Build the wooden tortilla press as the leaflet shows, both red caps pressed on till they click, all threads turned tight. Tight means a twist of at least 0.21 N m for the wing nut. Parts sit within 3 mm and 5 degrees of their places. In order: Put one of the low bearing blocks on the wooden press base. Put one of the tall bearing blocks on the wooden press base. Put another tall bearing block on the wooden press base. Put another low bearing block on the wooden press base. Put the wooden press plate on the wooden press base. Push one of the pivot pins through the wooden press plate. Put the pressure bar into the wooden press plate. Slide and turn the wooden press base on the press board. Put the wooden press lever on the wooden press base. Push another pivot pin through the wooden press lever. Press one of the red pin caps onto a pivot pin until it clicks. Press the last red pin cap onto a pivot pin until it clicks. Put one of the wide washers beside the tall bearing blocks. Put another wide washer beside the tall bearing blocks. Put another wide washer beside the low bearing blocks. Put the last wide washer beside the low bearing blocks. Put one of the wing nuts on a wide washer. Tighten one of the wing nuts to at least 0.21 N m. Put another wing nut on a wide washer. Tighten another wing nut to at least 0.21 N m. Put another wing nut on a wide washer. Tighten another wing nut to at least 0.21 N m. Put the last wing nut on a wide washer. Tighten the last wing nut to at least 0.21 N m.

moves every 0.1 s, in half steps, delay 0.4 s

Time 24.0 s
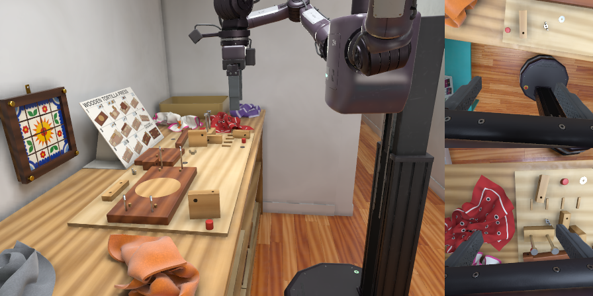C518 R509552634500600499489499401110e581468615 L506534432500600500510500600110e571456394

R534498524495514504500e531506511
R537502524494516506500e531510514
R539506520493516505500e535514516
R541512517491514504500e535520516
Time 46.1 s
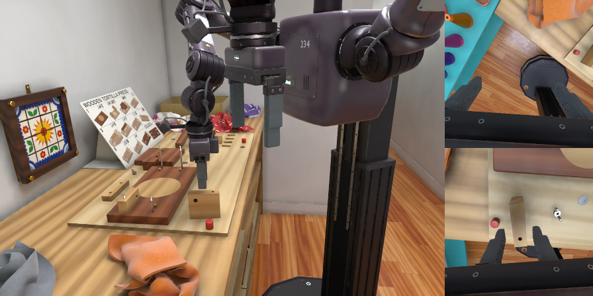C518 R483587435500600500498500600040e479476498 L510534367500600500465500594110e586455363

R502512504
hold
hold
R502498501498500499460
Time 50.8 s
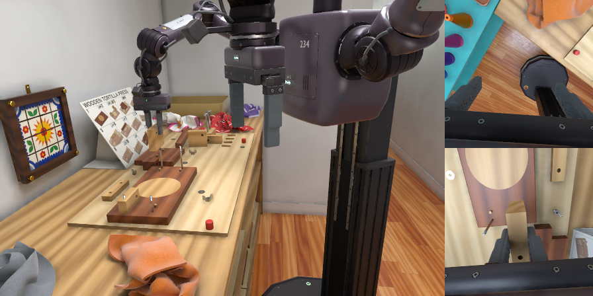C518 R439571502500600501401500514024e484477556 L510534367500600500465500594110e586455363

hold
hold
R503498499
hold
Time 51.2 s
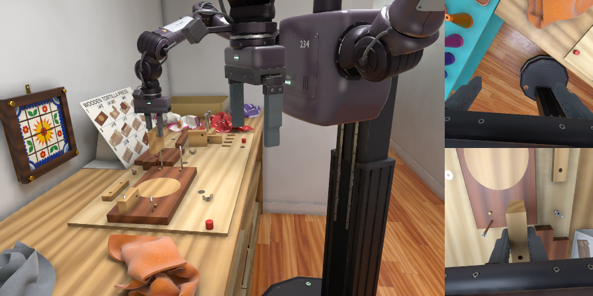C518 R439573502500600501401500514024e484478557 L510534367500600500465500594110e586455363

hold
R503498499
hold
R503498499
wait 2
R503514499
R503534499e488524497
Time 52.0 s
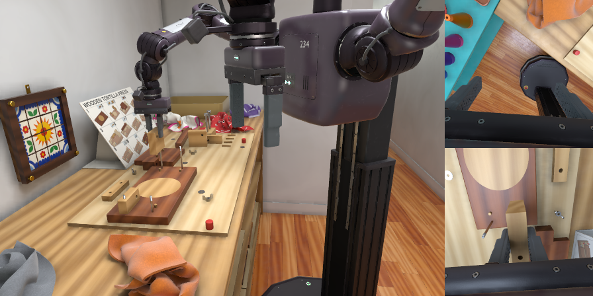C518 R439573502500600501401500514024e483479557 L510534367500600500465500594110e586456363

R503552499e482540499
R503564499498500499500e480548498
R503562499e483546497
R503552499
R503534499
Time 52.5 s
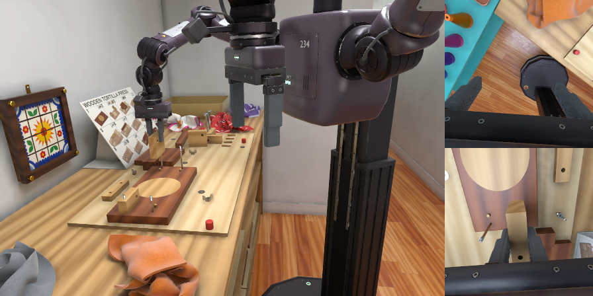C518 R439577502499600501401499514024e482481557 L510534367500600500465500594110e586455363

R503516499
R503504499
hold
hold
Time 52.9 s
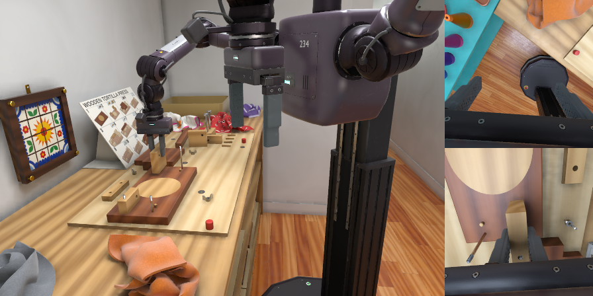C518 R439591502500600501401500514024e479490557 L510534368500600500465500594110e586455363

R503500499500500500516
hold
hold
R503498499
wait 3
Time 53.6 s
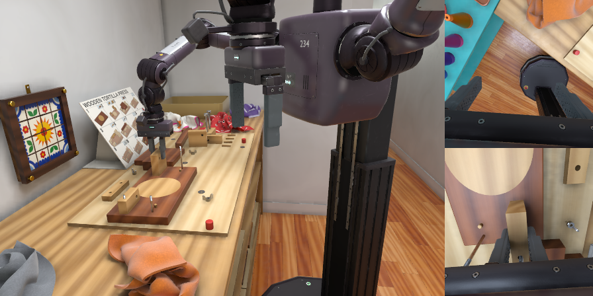C518 R439592502500600501401500514024e479491556 L510534368500600500465500594110e586455363

hold
hold
hold
R501498503
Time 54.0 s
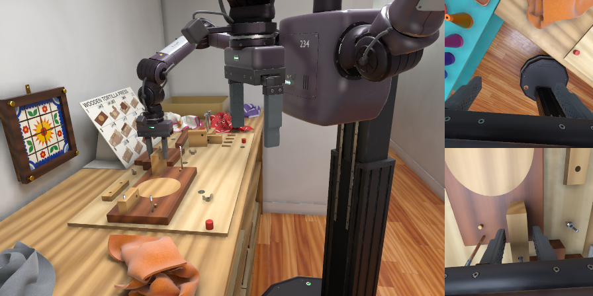C518 R439592501500600501401500514040e479491556 L510534367500600500465500594110e586455363

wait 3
R502496501 L502496501
R502486501e498488496 L502484501e493486500
R503470499e498472496 L502470501e493470500
R503456499e498460496 L504458500e495458501
R503448502e499454497 L504448500e495454504
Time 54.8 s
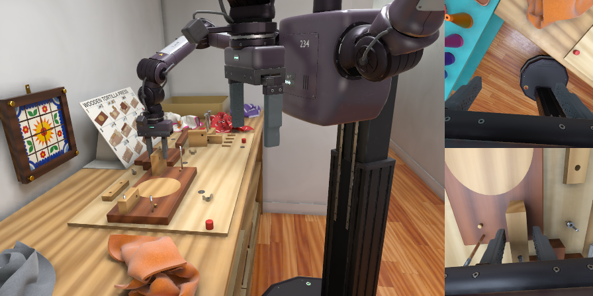C518 R439592502500600501401500514040e479491556 L510534367500600500465500594110e586455363

R503448502e499456497 L503448502e493454505
R502456501e498460496 L503456502e492456502
R502458501e497460494 L502460501e493458500
R502460501e497460494 L502460501e493458500
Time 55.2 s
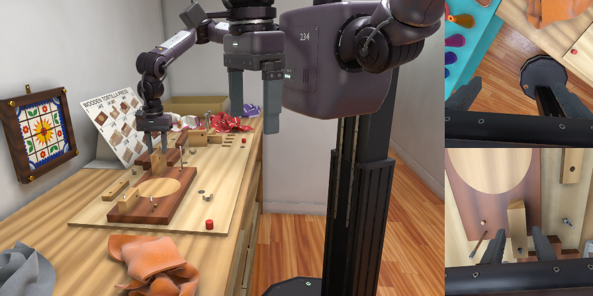C518 R439586502500600501401500514040e479486557 L510528367500600500465500594110e586450363

R503458499e499460495 L502458501e493458500
R503458499e497460494 L504460500e493458500
R502458501e497460494 L504460500e493458500
R503464502e497462494 L503464502e492460498
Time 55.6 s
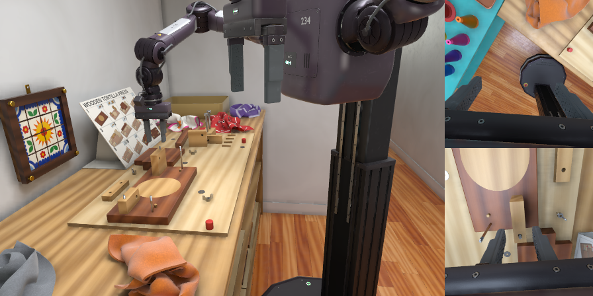C518 R439576502500600501401500514040e479476557 L510518367500600500465500594110e586440363

R502476501e495470493 L502476501e490468497
hold
hold
hold
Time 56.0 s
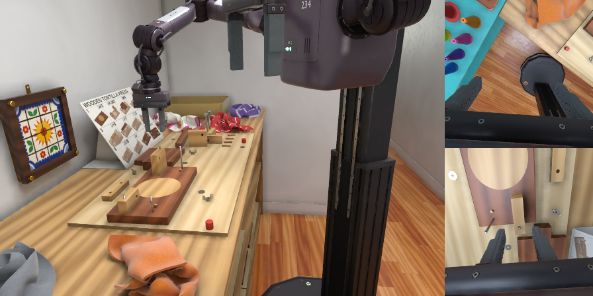C518 R439567502500600501401500514040e479467557 L510509367500600500465500594110e586431363

hold
hold
B499498498
B496490489
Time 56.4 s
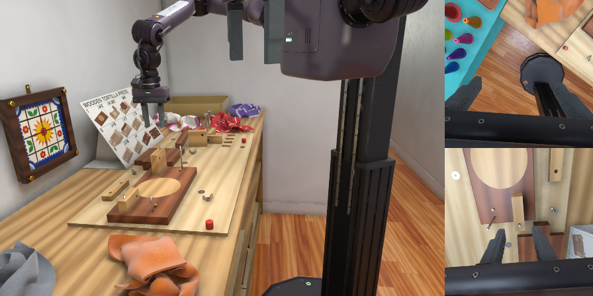C518 R439564502500600501401500514040e479463556 L510507367500600500465500594110e586427363

B490477474
B483464460
R502502520 B479455449
B477451445
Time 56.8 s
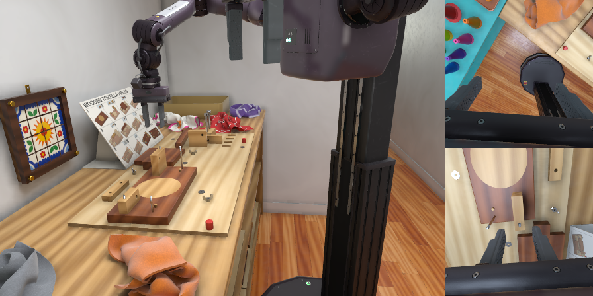C518 R439564503500600501401500514040e479463557 L510507368500600500465500594110e585427363

B477452446
B480459454
B486470466
B493484481
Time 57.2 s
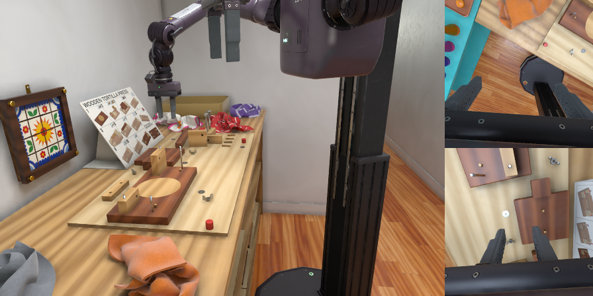C518 R446564539500600501404500527040e490463584 L498506396500600500478500597110e575427378

hold
hold
hold
hold
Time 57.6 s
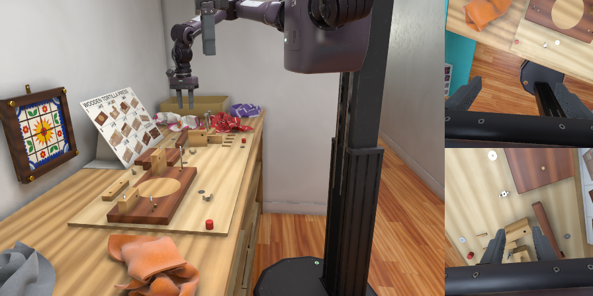C518 R457564574500600500408500538040e508463614 L491505426500600499489501599110e563428400

hold
hold
hold
hold
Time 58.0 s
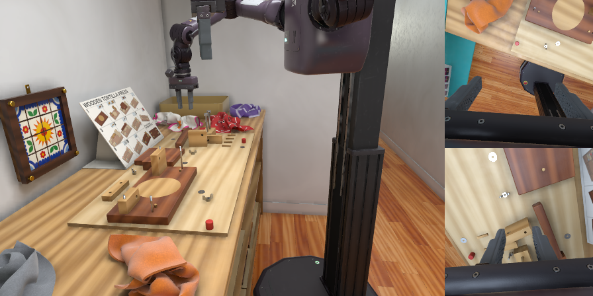C518 R456564572500600501408500539040e509463616 L490507424501600501490499599110e562428401

hold
hold
R506506506500514500503
R511516513500528500500
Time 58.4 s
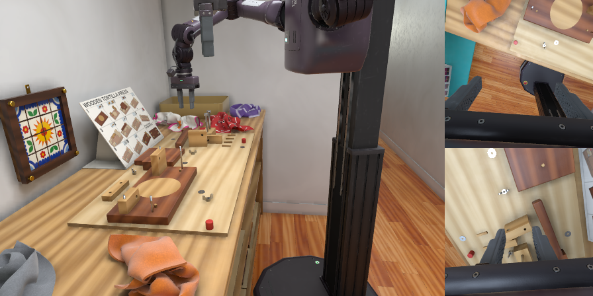C518 R457564575500600501408500539040e510463616 L491506426500600500490500600110e562427401

R516530521499546502500
R517538523499560502500e510540519
R518542524500566500500e511542520
R518542524500566500500
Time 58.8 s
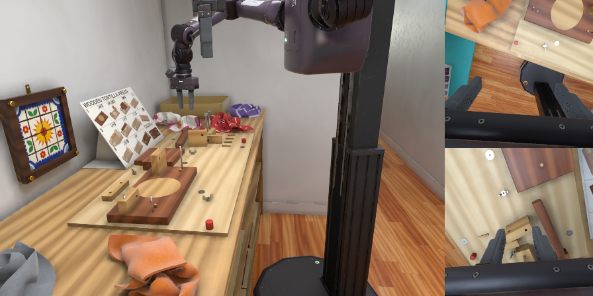C518 R457565574500600501410500543040e510464617 L490506425500600500490500600110e562427401

R518540524500566500500
R518540524499566502500
R518538524499564502500
R516536521500558500500
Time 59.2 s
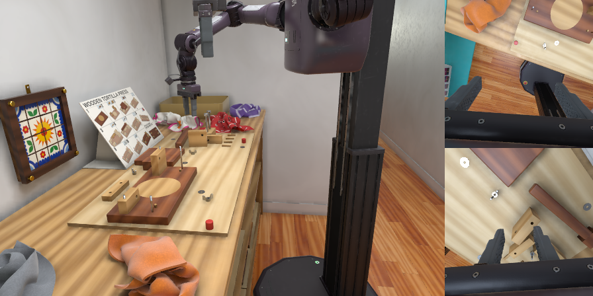C518 R461574580500600500440500580043e512471621 L490506426500600500490500600110e562427401

R512526516500542500500
R508514509500526500500
R505504503500512500500
R503500499
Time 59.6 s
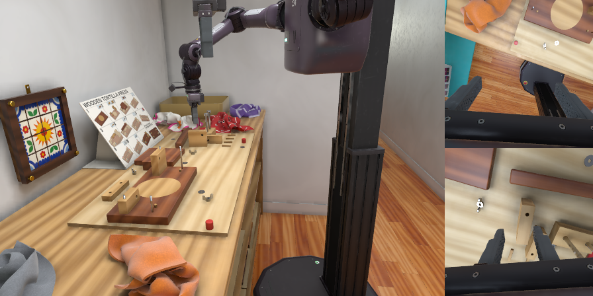C518 R464582584500600500479500598043e515477624 L490506426500600500490500600110e562427401

hold
hold
R502514501
R501530503502502501500
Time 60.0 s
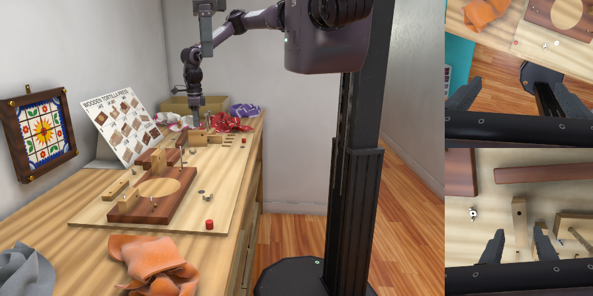C518 R465586587500600500502500600043e517479625 L490506426500600500490500600110e562427401

R501542503e481514485
R501546498e482512483
R503538499
R503526499
R504512500
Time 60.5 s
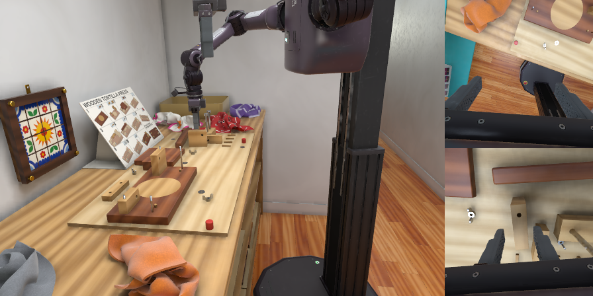C518 R465590587500600501502499600043e516480624 L490506426500600500490500600110e562427401

R502502501499500502500
R502498501
R503498499500500500460
R503498499500500500460
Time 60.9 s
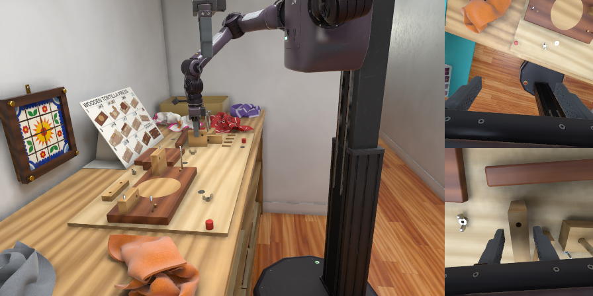C518 R465598587500600501503499600043e513483622 L490506426500600500490500600110e562427401

R502498501500500500460
R502498501
R503498499500500500473
hold
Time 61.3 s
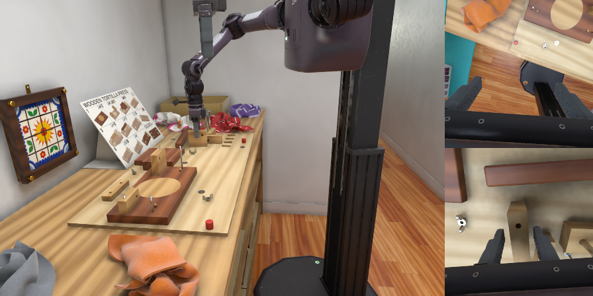C518 R465599587500600500503500600043e513483622 L490506426500600500490500600110e562427401

hold
hold
hold
hold
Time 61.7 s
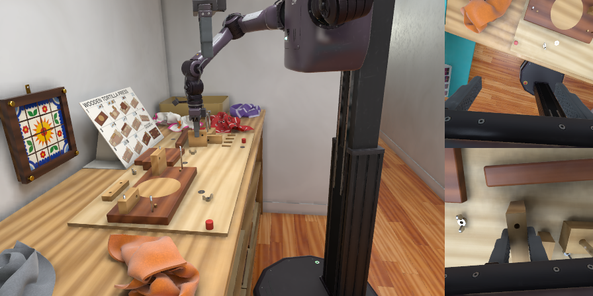C518 R465599587500600500502500600024e513483622 L490506426500600500490500600110e562427401

hold
R502482501
R501460498
R501436491500504500500
R502422480500510500500
R498416460500522500500
R497420438500534500500
R496424424500540500500
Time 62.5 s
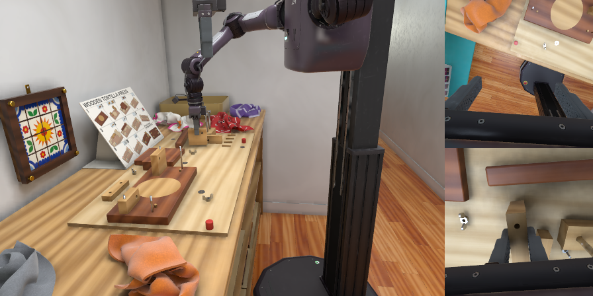C518 R465595587500600500502500600024e514482623 L490506426500600500490500600110e562427401

R494430418500542500500e463476465
R494442414500546500500e453470450
R495458409500550500500e449470441
R494474402500554500500e445470427
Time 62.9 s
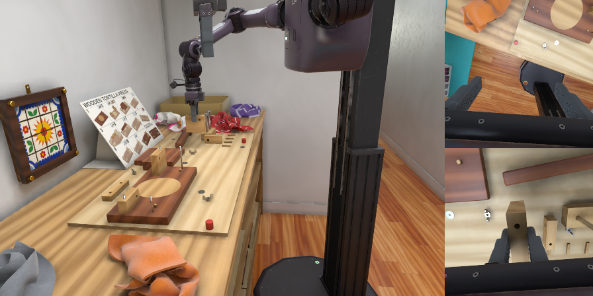C518 R465578579499600500519500598024e515477624 L491506426500600500490500600110e562427401

R493488397498556499500e446482421
R494494395498558499500e449492413
R493498392500560500500e453494409
R493500392499560502500e460498405
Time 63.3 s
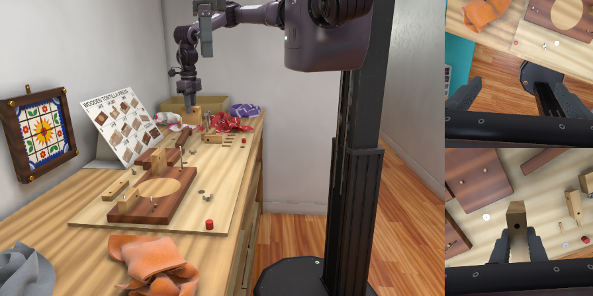C518 R463566563499600500547500588024e506471614 L490506426500600500490500600110e562426401

R495502393499560502500e466502402
R494506395500560500500e473506399
R493512397500558500500
R494516406499552502500e488520405
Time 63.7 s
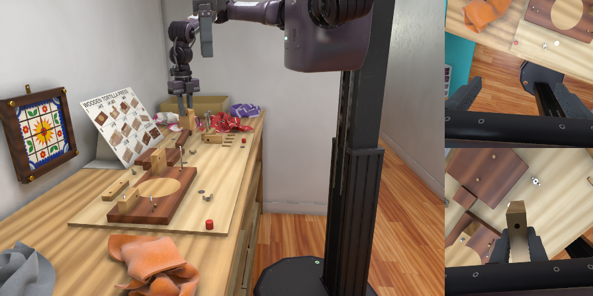C518 R461564537500600501583500556024e495468596 L490506425500600500490500600110e562427401

R495516421499546502500e495512416
R497512445499534502500e499512437
R500506468497520501500
R501500487
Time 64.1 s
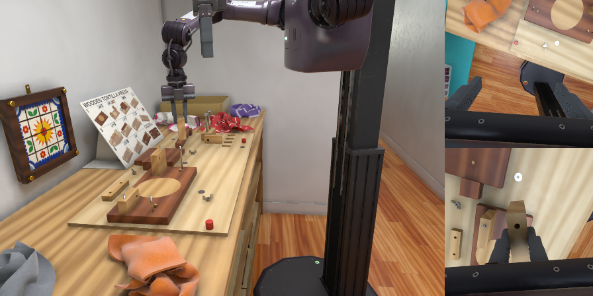C518 R459566513501600501599499514024e489470574 L490506425500600500490500600110e562427401

R501498498500502500500
hold
hold
hold
